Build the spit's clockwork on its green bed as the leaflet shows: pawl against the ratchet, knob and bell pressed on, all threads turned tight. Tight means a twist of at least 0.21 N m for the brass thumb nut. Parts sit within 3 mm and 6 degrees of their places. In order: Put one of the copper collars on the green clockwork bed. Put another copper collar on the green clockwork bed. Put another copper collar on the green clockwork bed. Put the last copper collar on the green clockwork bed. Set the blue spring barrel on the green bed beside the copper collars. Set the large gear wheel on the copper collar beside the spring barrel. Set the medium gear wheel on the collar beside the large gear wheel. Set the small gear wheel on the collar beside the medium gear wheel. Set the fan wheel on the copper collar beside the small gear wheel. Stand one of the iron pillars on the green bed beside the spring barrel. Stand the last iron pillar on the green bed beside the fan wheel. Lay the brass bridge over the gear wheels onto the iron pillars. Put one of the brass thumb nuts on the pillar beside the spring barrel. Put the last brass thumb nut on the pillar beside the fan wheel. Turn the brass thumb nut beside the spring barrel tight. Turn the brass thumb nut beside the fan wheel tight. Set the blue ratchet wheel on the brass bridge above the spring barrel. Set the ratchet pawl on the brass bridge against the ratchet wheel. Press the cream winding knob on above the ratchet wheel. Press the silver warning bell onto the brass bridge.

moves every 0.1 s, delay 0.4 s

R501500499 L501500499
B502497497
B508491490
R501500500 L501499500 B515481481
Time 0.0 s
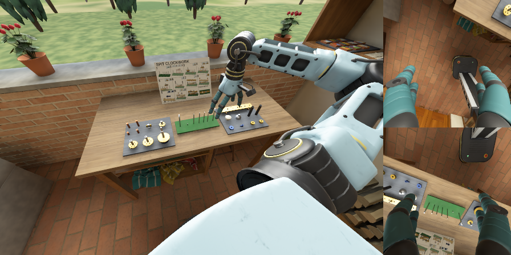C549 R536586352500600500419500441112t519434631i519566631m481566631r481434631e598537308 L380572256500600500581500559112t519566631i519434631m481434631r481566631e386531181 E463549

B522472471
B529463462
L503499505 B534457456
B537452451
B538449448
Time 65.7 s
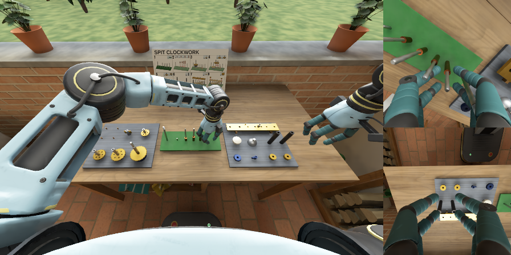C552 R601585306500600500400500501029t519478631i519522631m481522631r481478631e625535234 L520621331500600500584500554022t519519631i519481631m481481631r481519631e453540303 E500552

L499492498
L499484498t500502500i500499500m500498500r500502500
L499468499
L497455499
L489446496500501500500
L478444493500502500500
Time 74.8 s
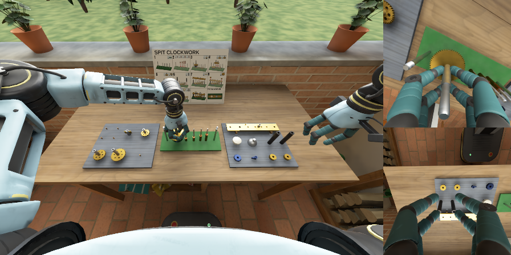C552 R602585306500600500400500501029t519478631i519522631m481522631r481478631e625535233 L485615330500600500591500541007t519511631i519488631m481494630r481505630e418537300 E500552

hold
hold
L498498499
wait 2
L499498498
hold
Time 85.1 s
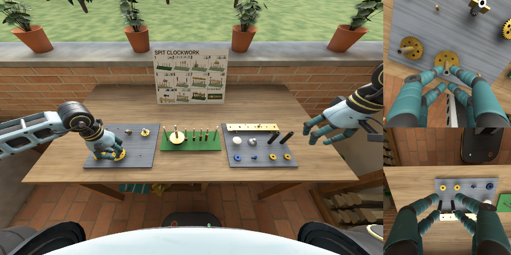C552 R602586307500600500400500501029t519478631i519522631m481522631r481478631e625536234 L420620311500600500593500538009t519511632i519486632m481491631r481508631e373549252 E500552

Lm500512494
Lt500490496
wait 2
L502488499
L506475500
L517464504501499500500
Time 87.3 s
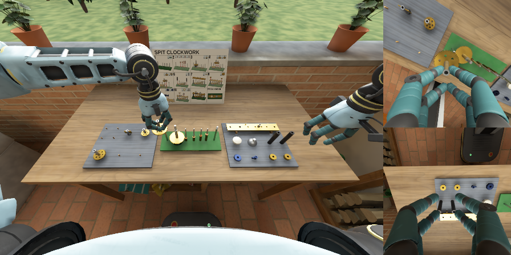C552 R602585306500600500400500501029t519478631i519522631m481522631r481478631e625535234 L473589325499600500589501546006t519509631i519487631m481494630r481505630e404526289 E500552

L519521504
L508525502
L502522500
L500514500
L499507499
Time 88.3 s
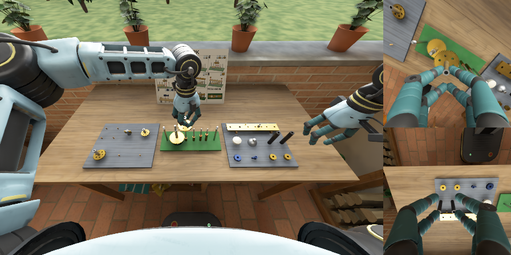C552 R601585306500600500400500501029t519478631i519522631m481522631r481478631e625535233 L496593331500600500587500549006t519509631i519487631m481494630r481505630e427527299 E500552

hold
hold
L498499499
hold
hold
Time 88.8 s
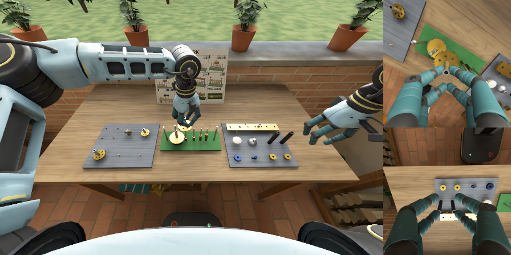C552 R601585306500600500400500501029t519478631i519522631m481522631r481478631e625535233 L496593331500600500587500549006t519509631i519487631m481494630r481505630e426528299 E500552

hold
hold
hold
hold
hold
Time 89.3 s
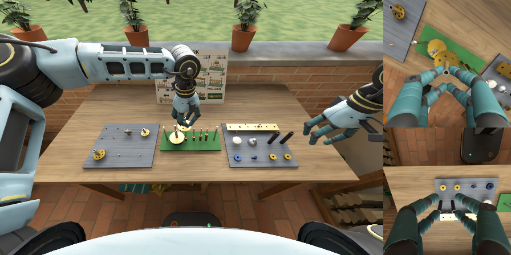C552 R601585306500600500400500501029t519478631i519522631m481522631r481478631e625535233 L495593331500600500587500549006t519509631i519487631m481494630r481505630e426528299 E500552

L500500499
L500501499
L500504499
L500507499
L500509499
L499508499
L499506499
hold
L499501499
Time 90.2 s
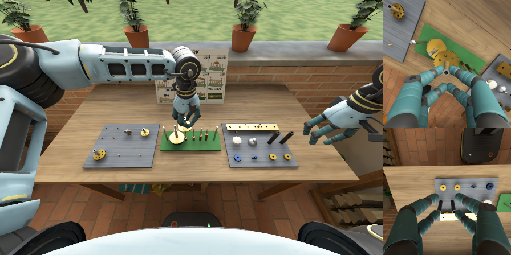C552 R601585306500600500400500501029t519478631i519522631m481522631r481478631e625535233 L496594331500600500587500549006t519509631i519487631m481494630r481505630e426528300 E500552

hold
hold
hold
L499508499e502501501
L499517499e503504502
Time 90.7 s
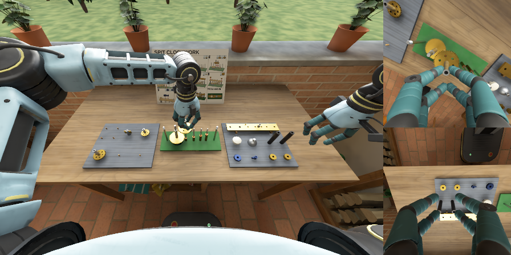C552 R601585306500600500400500501029t519478631i519522631m481522631r481478631e625535233 L496597331500600500587500549006t519509631i519487631m481494630r481505630e427529300 E500552

L499527499
L498533499
L499533499
L498529498t500492497i500513495m500509496r500491496
L499519498t500497499i500504499m500503499r500497499
L499510499t500501500i500499500m500499500r500501500
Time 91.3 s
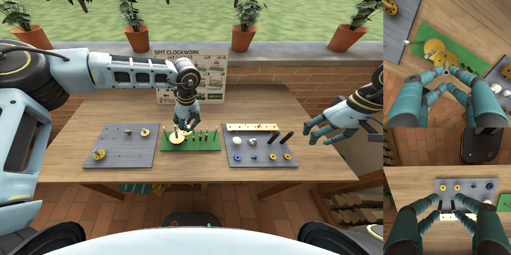C552 R601585306500600500400500501029t519478631i519522631m481522631r481478631e625535233 L496600331500600500587500549006t519509631i519487631m481494630r481505630e427531301 E500552

L499504499t500503500i500497500m500497500r500503500
Lt500505500i500495500m500495500r500505500
L499501499t500510499i500491499m500490500r500510500
Lt500507499i500495499m500490500r500510500
Li500499499
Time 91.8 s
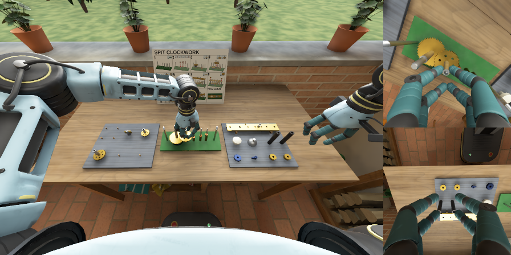C552 R601585306500600500400500501029t519478631i519522631m481522631r481478631e625535233 L496613331500600500587500549008t519510632i519486632m481493630r481507631e428535302 E500552

Lt500501500
Lm500498501r500502501
hold
hold
L499493499
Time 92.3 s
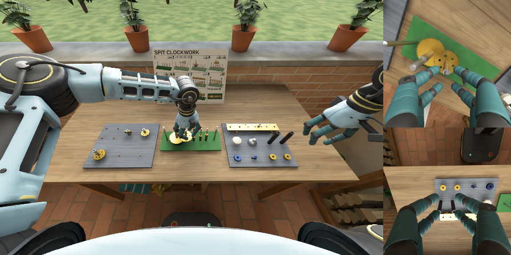C552 R601585306500600500400500501029t519478631i519522631m481522631r481478631e625535233 L496613331500600500587500549024t519519631i519479631m481484630r481516631e428536302 E500552

L499485499
L498470499
L495459498
L486455496
L473460493500501500500
L458475490500502500500
L445491487
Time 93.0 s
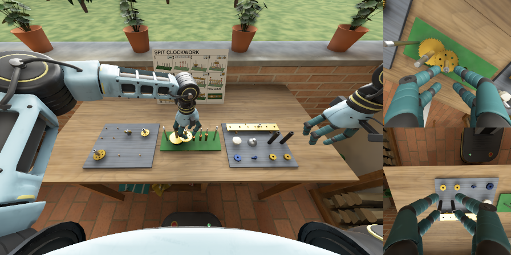C552 R601585306500600500400500501029t519478631i519522631m481522631r481478631e625535233 L496610331500600500587500549023t519520631i519480631m481481631r481519631e427534301 E500552

L437503486499502500500e448501476
L433510485499503500500e448505472
L433513484499503501500
L433515483499503501500
L433515484499503501500
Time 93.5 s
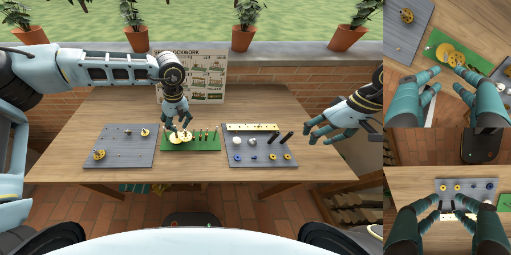C552 R601586306500600500400500501029t519478631i519522631m481522631r481478631e625535234 L486596329500600501588499548023t519520631i519481631m481481631r481519631e415528296 E500552

L433515484
L433516484499502500500
L432516484499502501500
L433516484500503501500
L433516484500503501500
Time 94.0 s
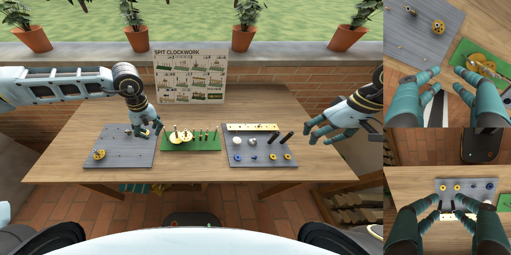C552 R602585306500600500400500501029t519478631i519522631m481522631r481478631e625535234 L457600323500600501589499545023t519520631i519481631m481481631r481519631e393532282 E500552

L433516484500503501500
L433515484499503501500
L434515484
L438515485499502501500
L448515487500502501500
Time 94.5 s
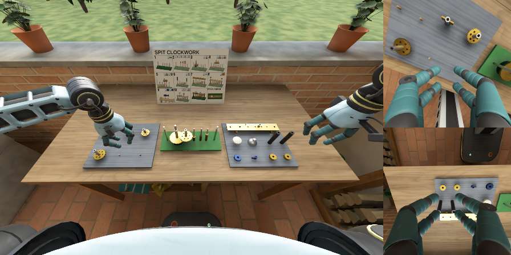C552 R602585306500600500400500501029t519478631i519522631m481522631r481478631e625535234 L433606318501600501591499542023t519520631i519481631m481481631r481519631e377542262 E500552

L461514490
L477511494
L489508497
L496505498
L499503499
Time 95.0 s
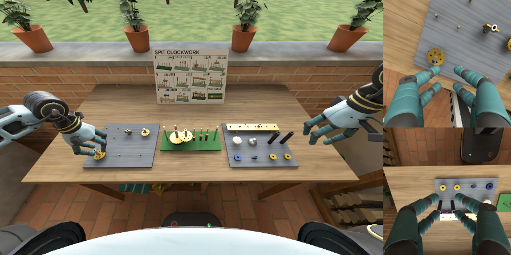C552 R602585307500600500400500501029t519478631i519522631m481522631r481478631e625536234 L404612313501600500592499539023t519520631i519481631m481481631r481519631e372552243 E500552

hold
L500501499
hold
hold
hold
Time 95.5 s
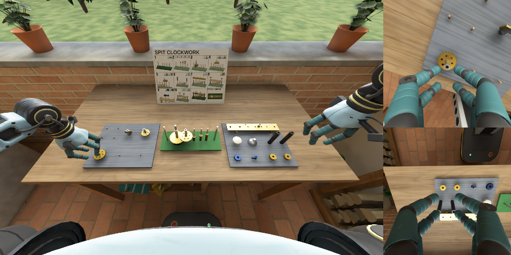C552 R602585307500600500400500501029t519478631i519522631m481522631r481478631e625536234 L398616311500600500593499538023t519520631i519481631m481481631r481519631e372553239 E500552

hold
hold
hold
L501499499
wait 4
L500500499
hold
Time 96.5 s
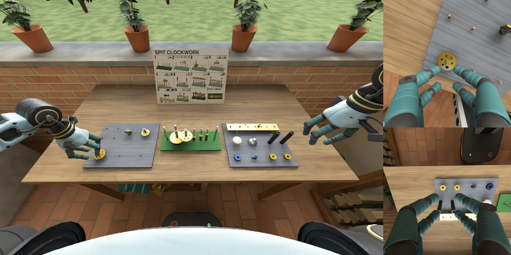C552 R602585307500600500400500501029t519478631i519522631m481522631r481478631e625536234 L398616311500600500593500538023t519520631i519481631m481481631r481519631e372553240 E500552

hold
L500504499
L500509499
L499514499
L499515499
L500512499
L500508499
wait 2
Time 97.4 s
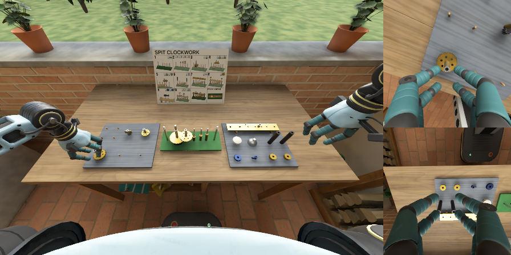C552 R602585307500600500400500501029t519478631i519522631m481522631r481478631e625536234 L398619311500600500593500538023t519520631i519481631m481481631r481519631e372553240 E500552

hold
Lt500496500i500505500m500506499r500494499
hold
Lt500496500m500506500r500494500
Lt500496500i500505500m500505500r500495500
Lt500496500i500505500m500504500r500496500
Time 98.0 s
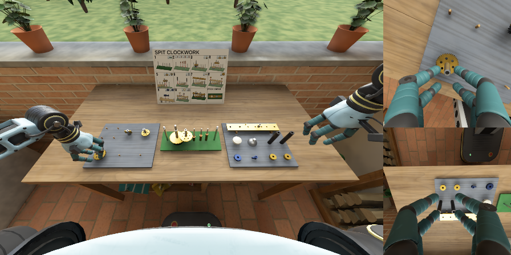C552 R602585307500600500400500501029t519478631i519522631m481522631r481478631e625536234 L398622311500600500593500538023t519520631i519481631m481481631r481519631e372553241 E500552

Lt500496500m500505500r500495500
Lt500496500i500505500m500505500r500495500
Lt500501500i500499500m500505500r500495500
Lt500501500m500505500r500495500
Lt500496498i500506497m500504498r500496498
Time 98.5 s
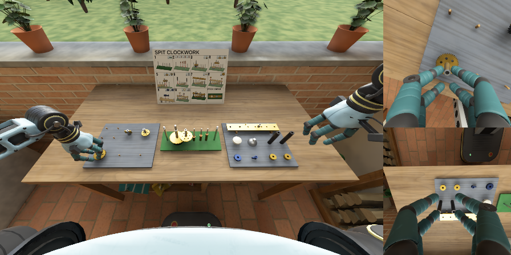C552 R602585307500600500400500501029t519478631i519522631m481522631r481478631e625536234 L398622311500600500593500538010t519514631i519487631m481488631r481511631e372553240 E500552

Lt500491497i500513495m500509495r500491495
Lt500489496i500517493m500513493r500487493
Lr500487493
hold
hold
L502488499r500488494
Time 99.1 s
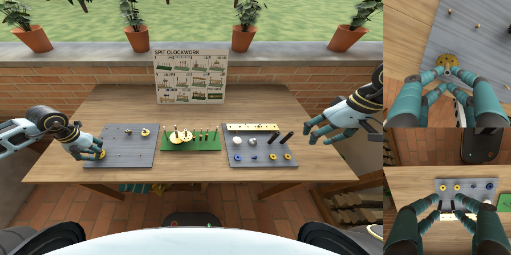C552 R602585307500600500400500501029t519478631i519522631m481522631r481478631e625536234 L398622311500600500593500538006t519511631i519489631m481494630r481506631e372553240 E500552

L506477500
L517467503
L530464505500499500500
L545467508500498500500
L556474510499497500500
L562479511499497500500e511475547
L565481511500497500500e514474549
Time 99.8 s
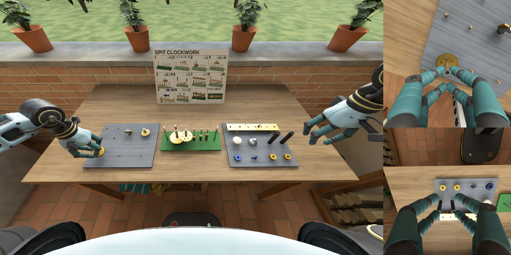C552 R602585307500600500400500501029t519478631i519522631m481522631r481478631e626536234 L402615312500600501592499538006t519511631i519489631m481494630r481505630e372553241 E500552

L565481511500497500500e520471551
L565481511500497499500
L565482511500497499500
L565482512500497499500
L566482511500497499500
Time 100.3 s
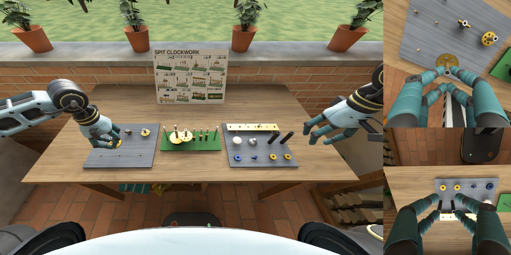C552 R602585306500600500400500501029t519478631i519522631m481522631r481478631e625536234 L425605316499600500591501542006t519511631i519489631m481494630r481505630e375545256 E500552

L566482512501497499500
L566481511501497499500
L566481512501497499500e549482537
L566481512500497498500e553483534
L566482512500497498500
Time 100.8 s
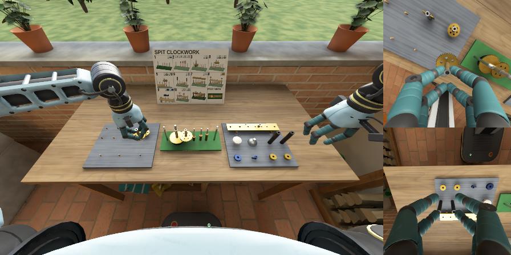C552 R602585306500600500400500501029t519478631i519522631m481522631r481478631e625536234 L452597321499600500589501545006t519511631i519489631m481494630r481505630e387534277 E500552

L565482512501496499500
L565483511501496499500
L562484511501497499500
L558489510501497499500
L545502508
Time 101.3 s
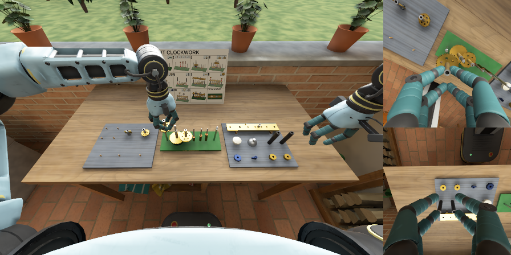C552 R602586306500600500400500501029t519478631i519522631m481522631r481478631e625536234 L479590326499600499587501549006t519511631i519489631m481494630r481505630e408528292 E500552

L531515505
L516524503
L506526501
L501520501
L499513499
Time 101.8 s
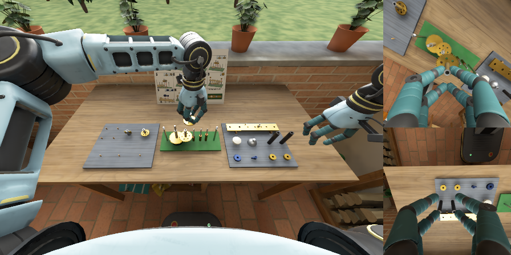C552 R601586306500600500400500501029t519478631i519522631m481522631r481478631e625535233 L502587330499600499585501553006t519511631i519489631m481494630r481505630e431526299 E500552

hold
L499502499
hold
hold
hold
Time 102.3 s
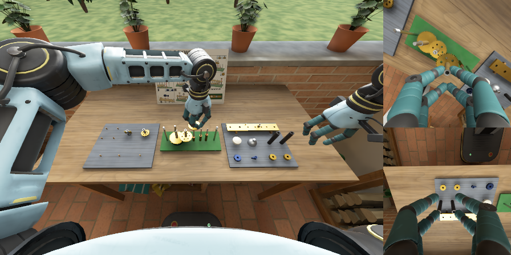C552 R601586306500600500400500501029t519478631i519522631m481522631r481478631e625535233 L505595330499600500585500553006t519511631i519489631m481494630r481505630e435530301 E500552

hold
L498499499
hold
hold
hold
hold
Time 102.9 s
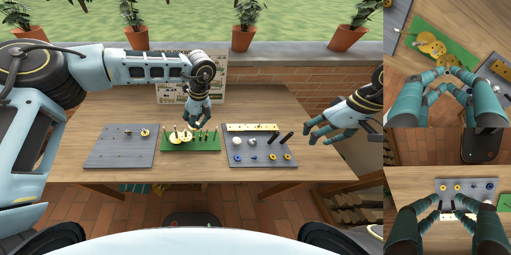C552 R601586306500600500400500501029t519478631i519522631m481522631r481478631e625535233 L505596331500600500585500553006t519511631i519489631m481494630r481505630e435530301 E500552

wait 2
L498500498
L498501498
L498505498
L499508498
L499509499
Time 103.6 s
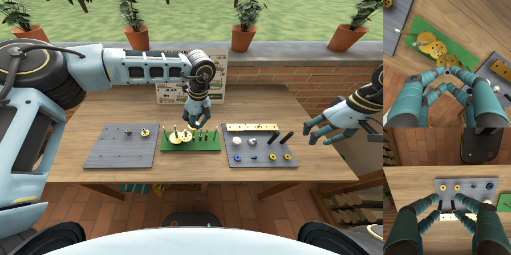C552 R601586306500600500400500501029t519478631i519522631m481522631r481478631e625535233 L505596331500600500585500553006t519511631i519489631m481494630r481505630e435530301 E500552

L499508499
L499506499
hold
hold
L499500499
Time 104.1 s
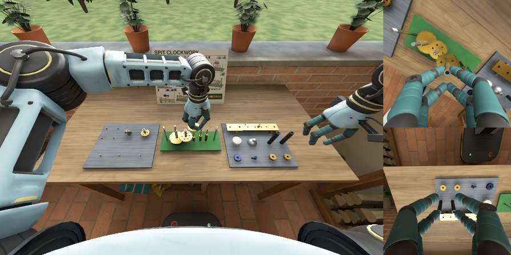C552 R601586306500600500400500501029t519478631i519522631m481522631r481478631e625535233 L505598330499600500585500553006t519511631i519489631m481494630r481505630e435531302 E500552

hold
hold
L499507499e502500500
L499515499
L499524499
L499529499
